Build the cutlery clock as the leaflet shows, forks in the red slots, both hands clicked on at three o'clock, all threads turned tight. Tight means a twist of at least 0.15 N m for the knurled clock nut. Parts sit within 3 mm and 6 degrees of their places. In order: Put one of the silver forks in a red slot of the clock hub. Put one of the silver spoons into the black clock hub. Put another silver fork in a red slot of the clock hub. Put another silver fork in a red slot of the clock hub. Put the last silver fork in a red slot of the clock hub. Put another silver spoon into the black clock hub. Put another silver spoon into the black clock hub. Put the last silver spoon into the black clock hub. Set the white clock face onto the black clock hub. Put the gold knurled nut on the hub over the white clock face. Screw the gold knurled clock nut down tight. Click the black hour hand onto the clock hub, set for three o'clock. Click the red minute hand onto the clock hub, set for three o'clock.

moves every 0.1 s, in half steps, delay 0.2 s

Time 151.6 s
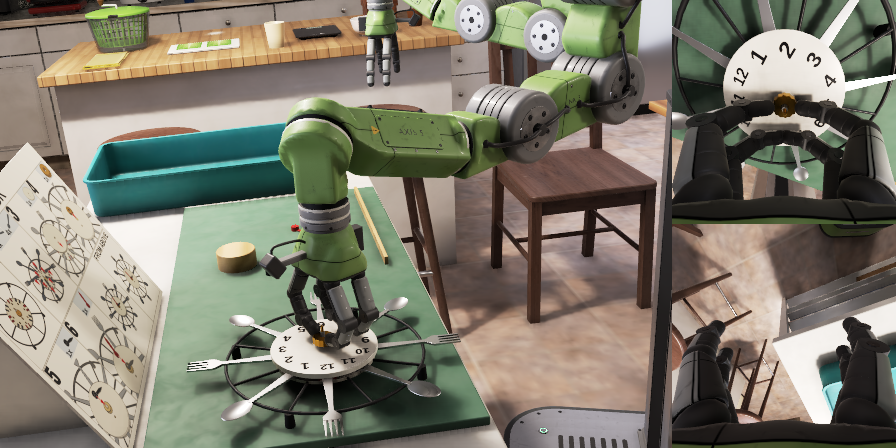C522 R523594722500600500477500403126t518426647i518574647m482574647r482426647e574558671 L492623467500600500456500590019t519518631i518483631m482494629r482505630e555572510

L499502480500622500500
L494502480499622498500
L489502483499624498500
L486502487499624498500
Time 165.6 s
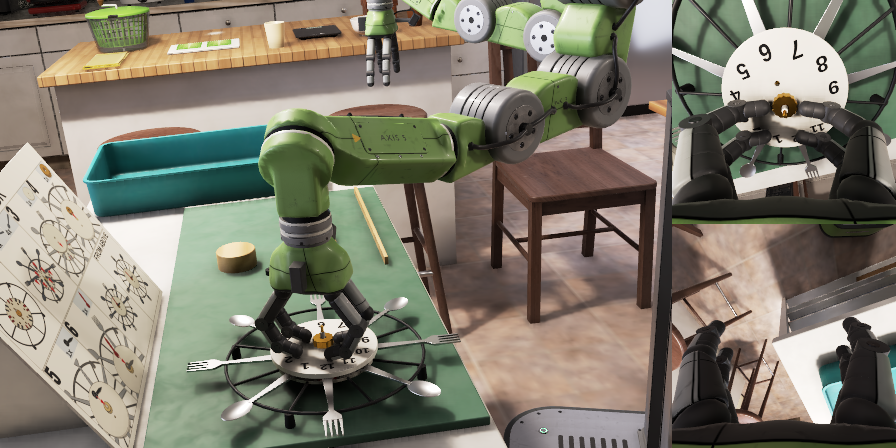C522 R523594722500600500477500403126t518426647i518574647m482574647r482426647e574558671 L488624460500600499600500493027t518522631i518478631m482479631r482521631e550568506

L518498509500378500500
L517500511501378502500
L514500513501378502500
L513498516500378500500
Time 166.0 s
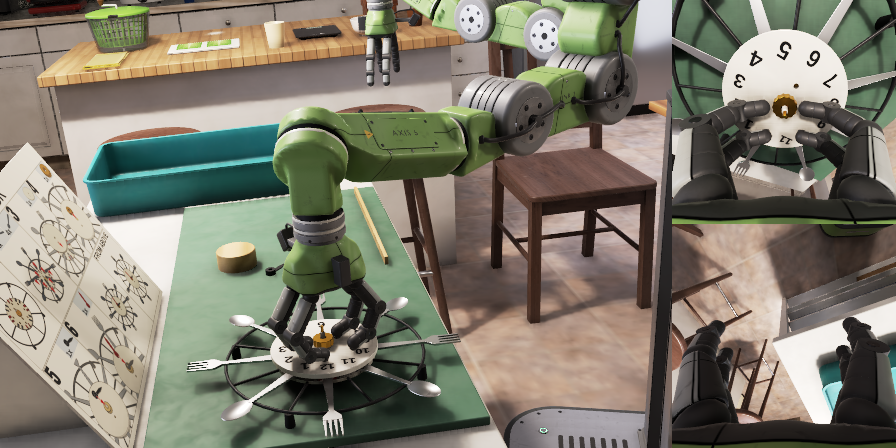C522 R523594722500600500477500403126t518426647i518574647m482574647r482426647e574558671 L491624462500600499571501571027t518522631i518478631m482479631r482521631e554567508

L507498517500380500500
L503498519500380500500e506494511
L499498519501378502500e500500509
L496498518501378502500e499504507
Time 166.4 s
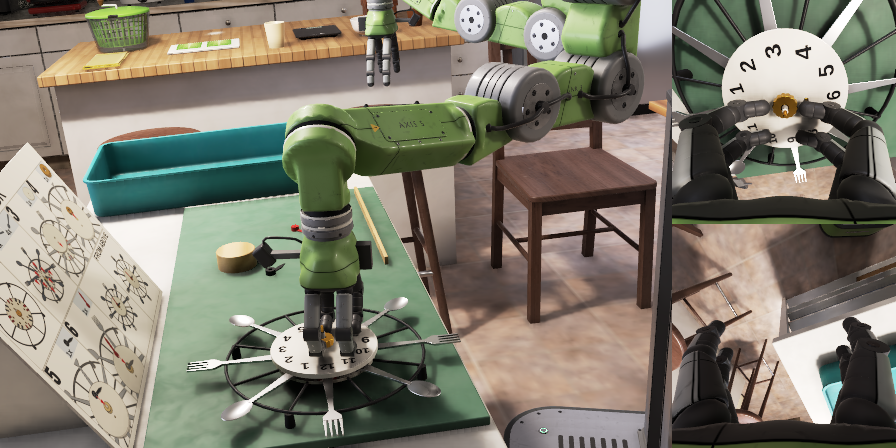C522 R523594722500600500477500403126t518426647i518574647m482574647r482426647e574558671 L493624465500600499492501600027t518522631i518478631m482479631r482521631e556564510

L492498515501384502500e496500505
L492500511500394500500
L493500508500420500500
L496498505500448500500
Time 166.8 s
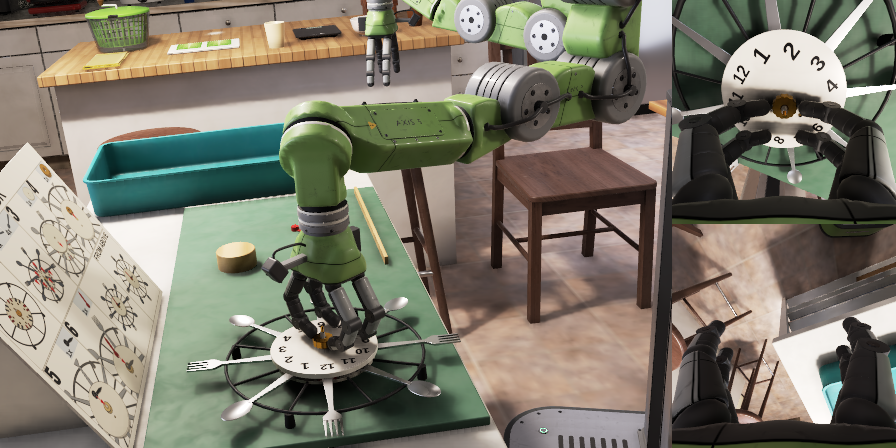C522 R523594722500600500477500403126t518426647i518574647m482574647r482426647e574558671 L491624468500600499422500563027t518522631i518478631m482479631r482521631e556563511

L498498501500474500500e496502500
L500498500
hold
hold
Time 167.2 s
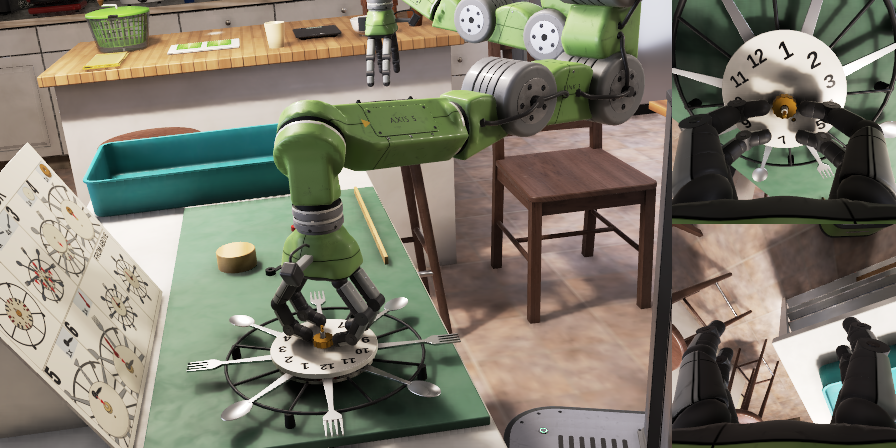C522 R523594722500600500477500403126t518426647i518574647m482574647r482426647e574559671 L490624469500600499409501542027t518522631i518478631m482479631r482521631e555563512

Lt500498500i500503500m500503500r500497500
Lt500495500i500505500m500505500r500495500
Li500505500m500505500r500495500
Lt500496500i500502500m500505500r500495500
Lt500502500i500500499m500505500r500495500
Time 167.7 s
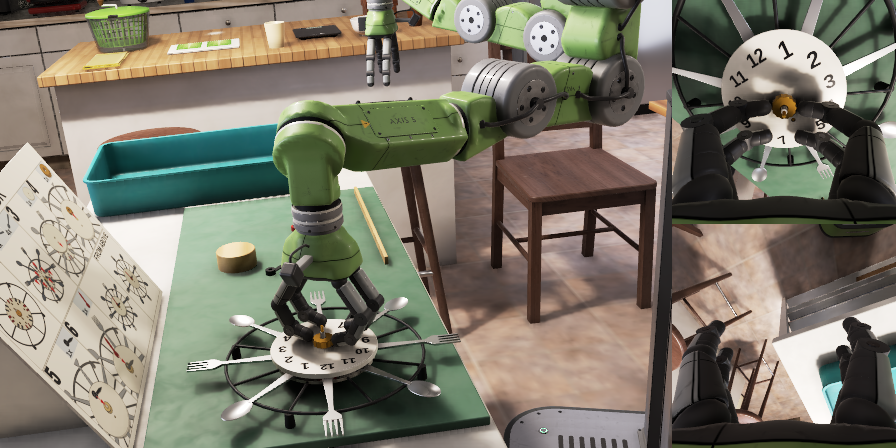C522 R523594722500600500477500403126t518426647i518574647m482574647r482426647e574558671 L490624469500600499409500542022t518519631i518481631m482482631r482518631e555563512

Lt500502499m500505500r500495500
Lm500505500r500495500
Lm500505500r500495500
Lm500505500r500495500
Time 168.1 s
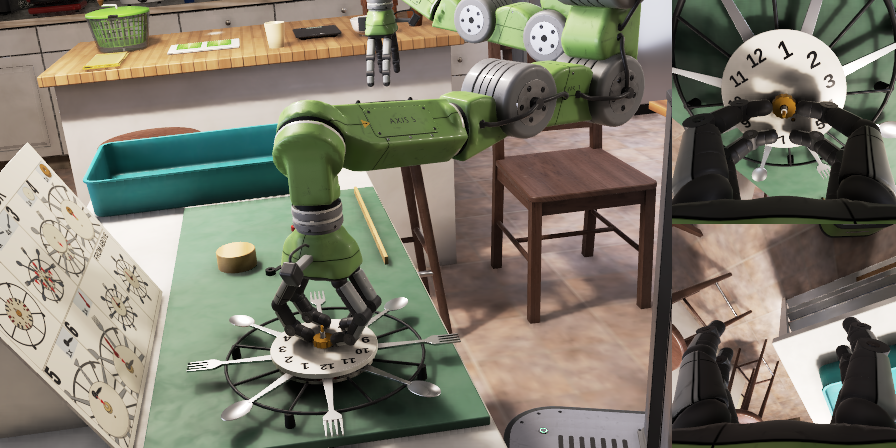C522 R523594722500600500477500403126t518426647i518574647m482574647r482426647e574558671 L490624469500600499409501542023t518520631i518480631m482487631r482513631e555563512

Lm500505500r500495500
Lm500505500r500495500
Lt500495499i500505498m500503497r500496497
Lt500492497i500509496m500507494r500493494
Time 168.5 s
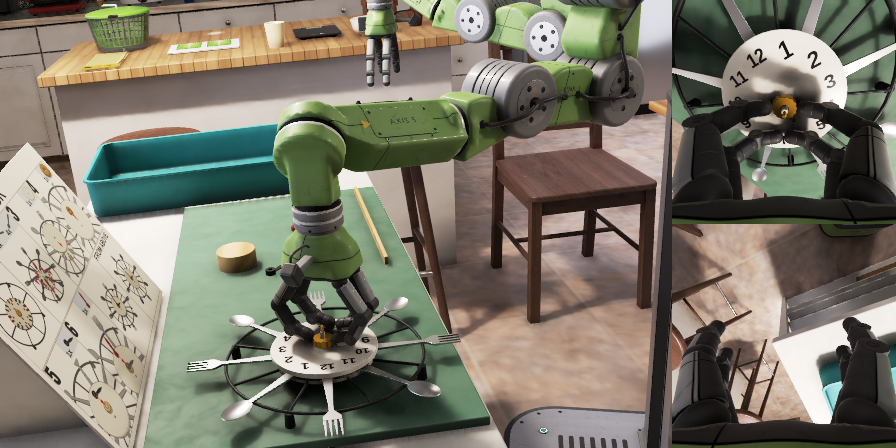C522 R523594722500600500477500403126t518426647i518574647m482574647r482426647e574558671 L490624469500600499409500542024t518520630i518480630m482493631r482507631e555563512

Lt500490496i500513494m500510492r500490492
L502498499500502500500
L505500497500516500500t500491496i500513494m500511494r500489494
L507500496500536500500
L510500493500568500500
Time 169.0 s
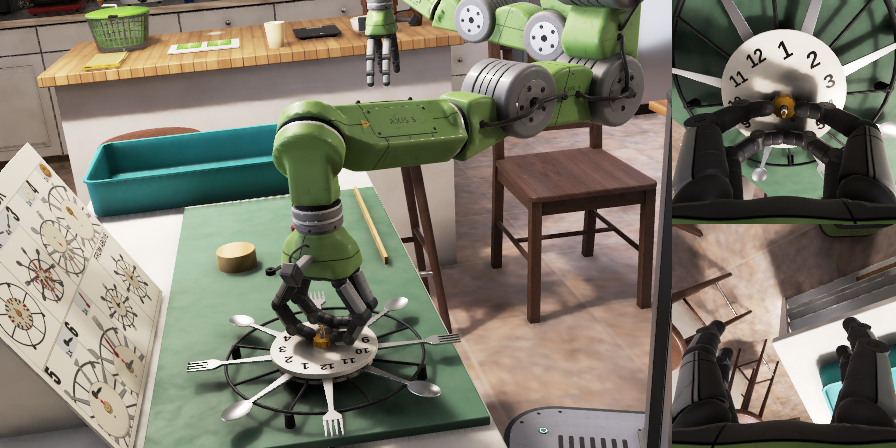C522 R523594722500600500477500403126t518426647i518574647m482574647r482426647e574558671 L490624469500600499410500544019t518517630i518482630m482494629r482506629e555563511

L512500489500596500500
L512500485500612500500
L509500482500620500500
L506500481500622500500
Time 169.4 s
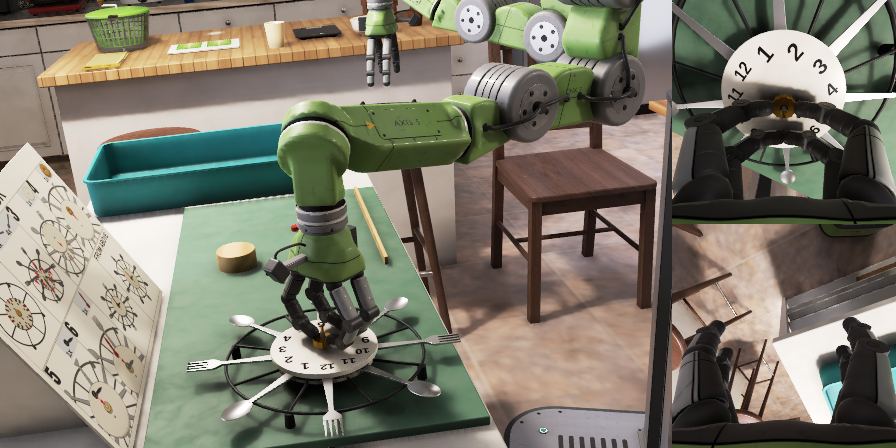C522 R523594722500600500477500403126t518426647i518574647m482574647r482426647e574558671 L492624467500600499444500583019t518517630i518482630m482494630r482506630e556566511

L501500481499620498500
L497500481499620498500
L492500481500622500500
L490500485500622500500
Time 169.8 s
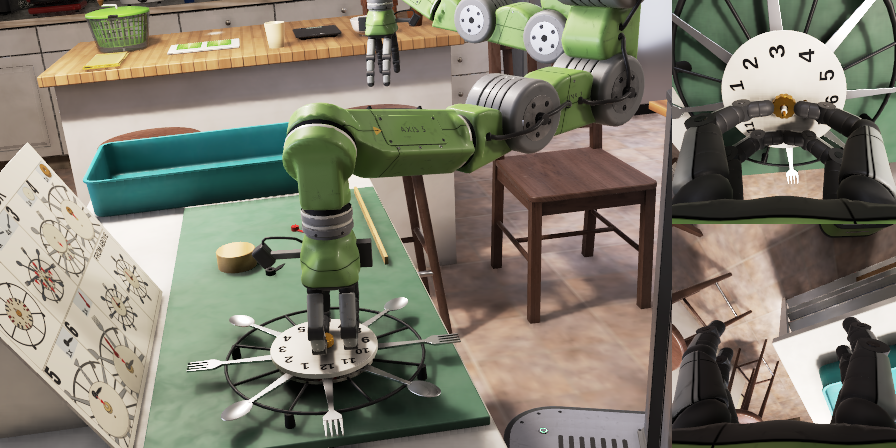C522 R523594722500600500477500403126t518426647i518574647m482574647r482426647e574558671 L493624464500600499526501597019t518517630i518482630m482494630r482506630e555568509

L486500487500622500500
L484500490499622498500
L484500495500622500500
L483500498500620500500
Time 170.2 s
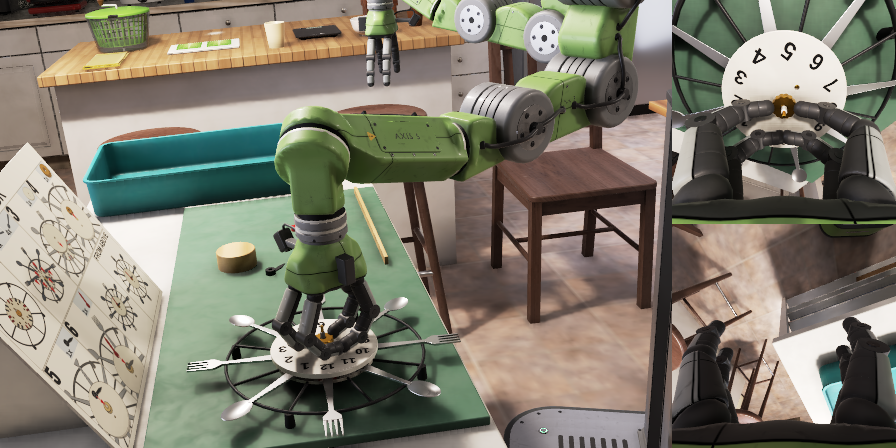C522 R523594722500600500477500403126t518426647i518574647m482574647r482426647e574558671 L490624461500600500590500543019t518517630i518482630m482494630r482506630e552571506

L483500502500620500500
L483500507498622501500
L485500510498622501500
L489500513500622500500
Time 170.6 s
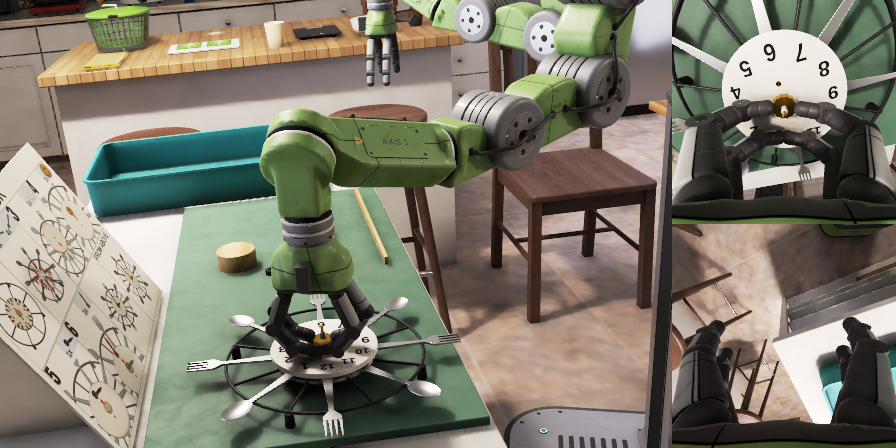C522 R523594722500600500477500403126t518426647i518574647m482574647r482426647e574558671 L487624461500600500592500460019t518517630i518482630m482494630r482506630e549573505

L492500515500620500500
L496500518500622500500
L499502519500622500500
L503502519500622500500
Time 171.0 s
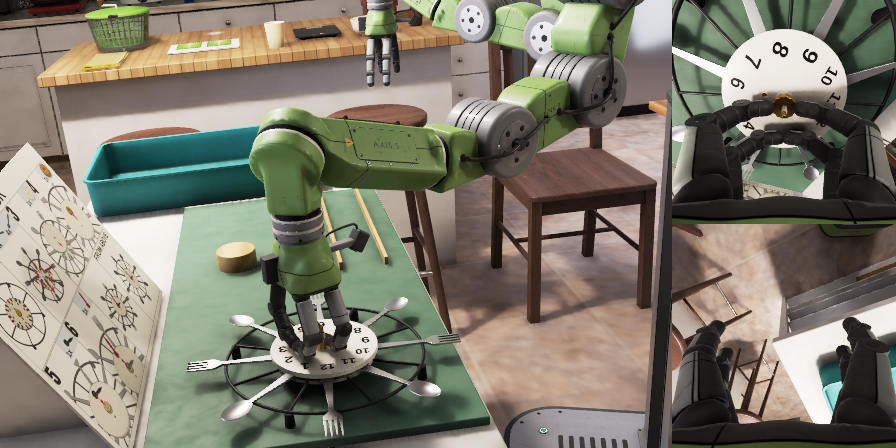C522 R523594722500600500477500403126t518426647i518574647m482574647r482426647e574558671 L484624464500600500530500404019t518517630i518482630m482494630r482506630e547576506

L507500517500620500500
L510502515500620500500
L514502513500622500500
L517500511500622500500
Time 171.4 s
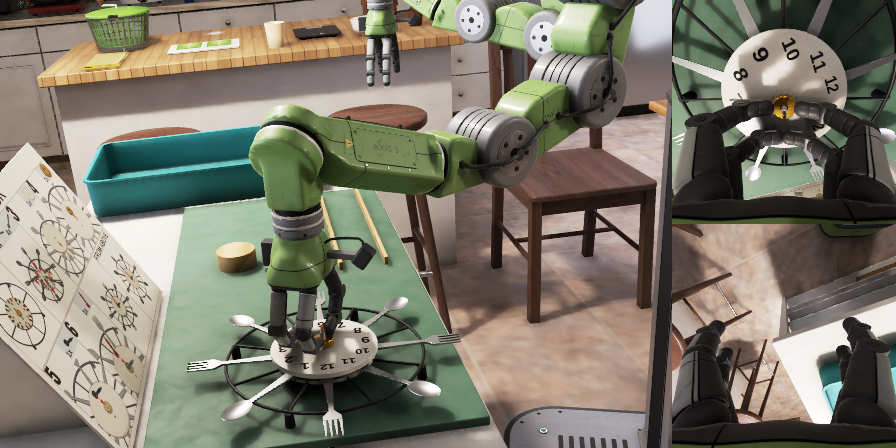C522 R523594722500600500477500403126t518426647i518574647m482574647r482426647e574558671 L485624467500600500447500415019t518517630i518482630m482494630r482506630e548579508

L520502508500620500500
L520502503500616500500
L518500500499606498500
L514500497499582498500
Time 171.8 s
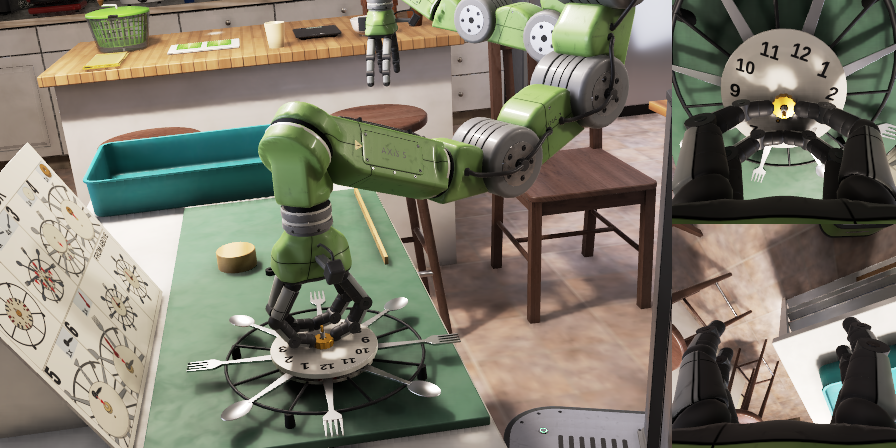C522 R523594722500600500477500403126t518426647i518574647m482574647r482426647e574558671 L488624469499600500401499485019t518517630i518482630m482494630r482506630e551584509

L510500497500554500500
L506500499500526500500
Le490522494
hold
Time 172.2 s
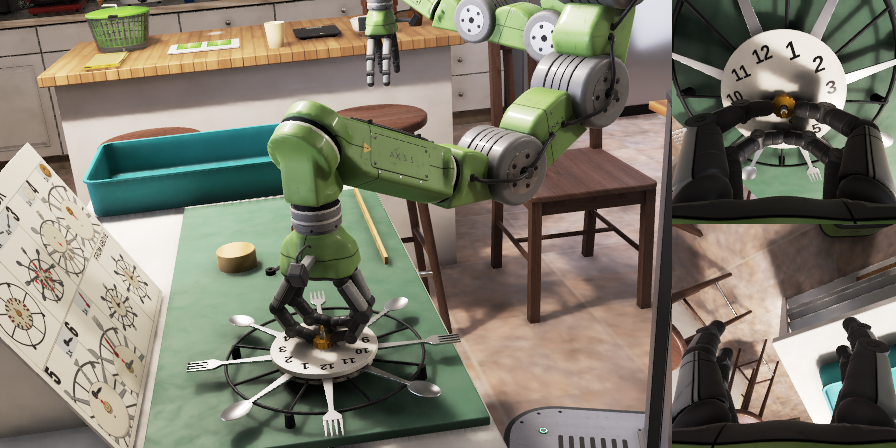C522 R523594722500600500477500403126t518426647i518574647m482574647r482426647e574558671 L490624469500600499407500536019t518517630i518482630m482494630r482506630e552586509

hold
L502500499502498499500t500495498i500507497m500506497r500494497
L502500499502494499500t500499500i500501500m500501500r500499500
L500500500500484500500t500501500i500499500m500499500r500501500
L498500501500468500500t500502500i500498500m500498500r500502500
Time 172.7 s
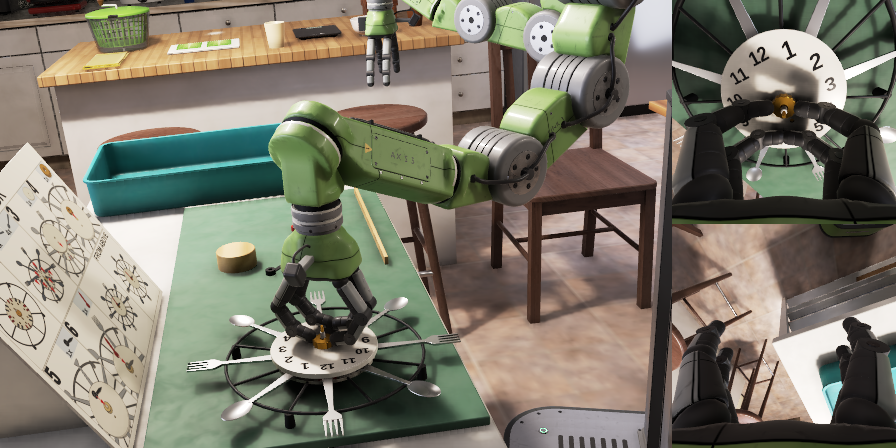C522 R523594722500600500477500403126t518426647i518574647m482574647r482426647e574558671 L490624469500600500407500536019t518517630i518482630m482494630r482506630e551585509

L494500501501438502500t500502499i500498499m500498499r500502499
L488500499501410502500t500503500i500497500m500497500r500503500
L486498499500392500500t500507501i500493500m500488500r500512500
L485498497500386500500t500505500i500495501m500488501r500513501
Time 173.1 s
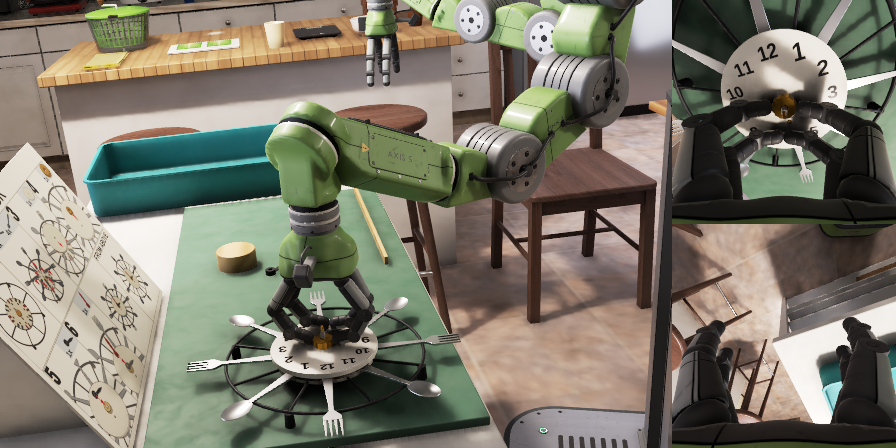C522 R523594722500600500477500403126t518426647i518574647m482574647r482426647e574558671 L489624469500600500400500505024t518520631i518480630m482492630r482508630e551583509

L485498492499384503500t500501499i500498500
L487498489499384503500t500497499i500501500m500495500
L491496487500384500500i500503500m500498500
L494498485500384500500i500503500
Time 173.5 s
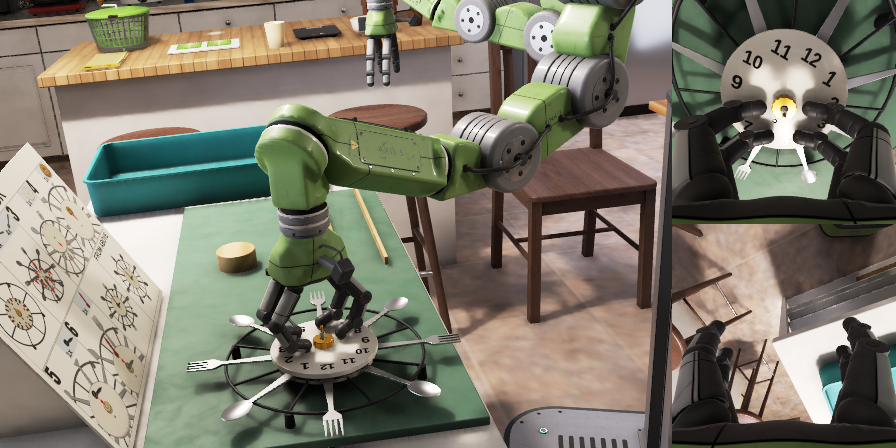C522 R523594722500600500477500403126t518426647i518574647m482574647r482426647e574558671 L485624468500600500427500431033t518524630i518475631m482480631r482520631e549578508

L498498483500384500500e495484494
L502498483501384502500e496490488
L506498481499384503500
L510498484500384500500
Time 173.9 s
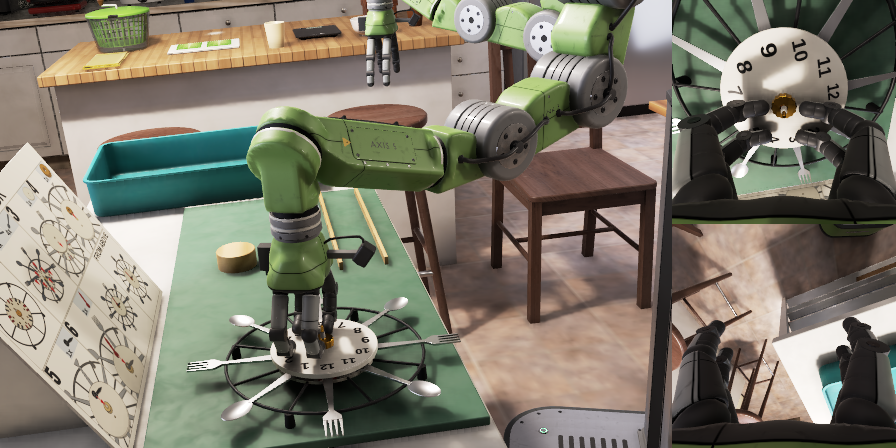C522 R523594722500600500477500403126t518426647i518574647m482574647r482426647e574558671 L484624465500600500501500400028t518522630i518478630m482479630r482521631e547575506

L511498487500390500500
L512496489500400500500
L510498493500424500500
L507500496500452500500
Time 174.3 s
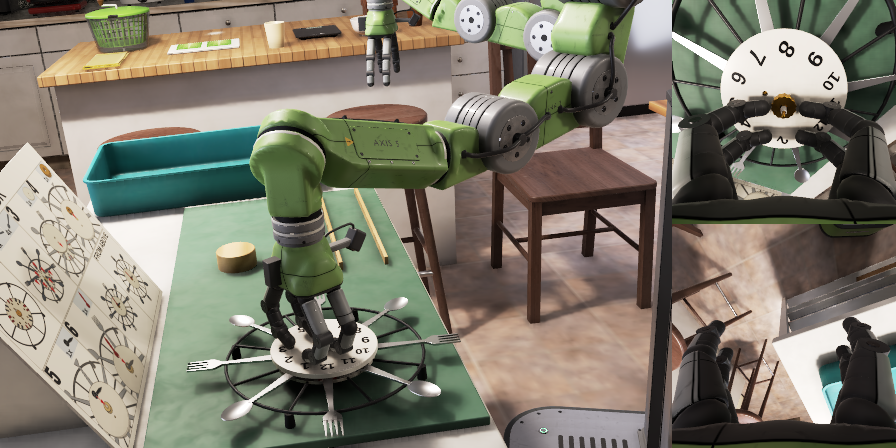C522 R523594722500600500477500403126t518426647i518574647m482574647r482426647e574558671 L485624462500600500572500431028t518522630i518478630m482479630r482521631e548571505

L504500498500478500500
L504500500500492500500
hold
hold
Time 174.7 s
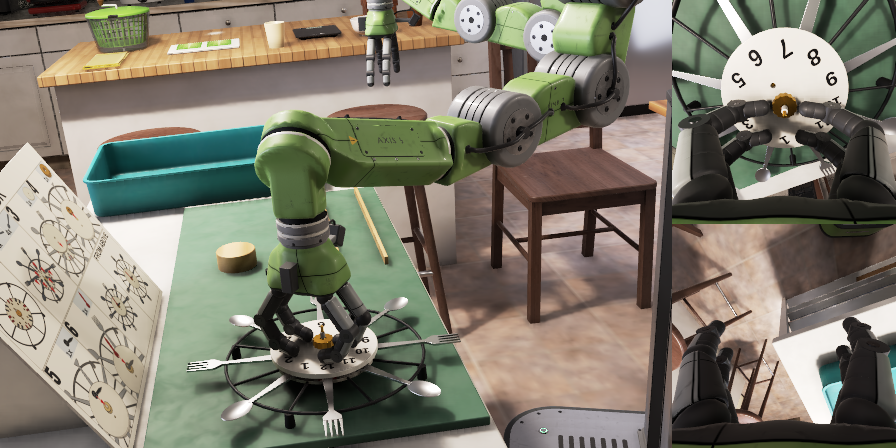C522 R523594722500600500477500403126t518426647i518574647m482574647r482426647e574558671 L486624461500600500590500456028t518522630i518478630m482479630r482521631e549570505

Lt500498500i500503500m500502500r500497499
Lt500495500i500505500m500505500r500495499
Lr500495500
Lt500496500i500500501m500505500r500495500
Lt500502500i500499500m500505500r500495500
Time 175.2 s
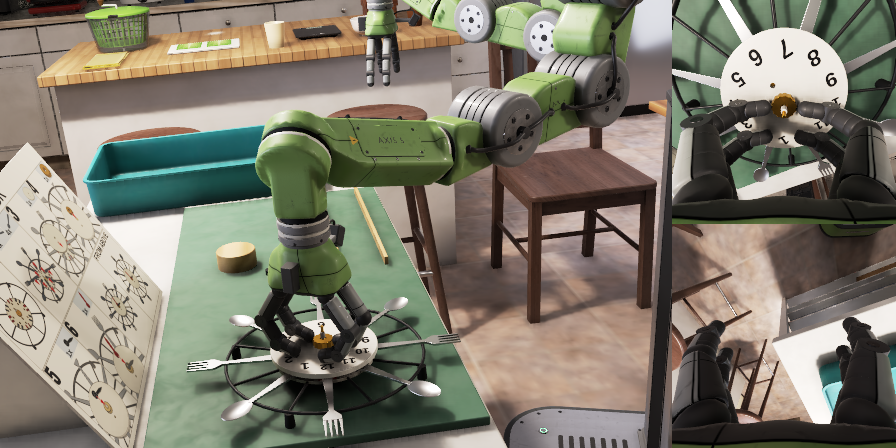C522 R523594722500600500477500403126t518426647i518574647m482574647r482426647e574558671 L486624461500600500590500456022t518519630i518481631m482482630r482518630e549570505

Lm500505500r500495500
Lm500505500r500495500
Lm500505500r500495500
Lm500505500r500495500
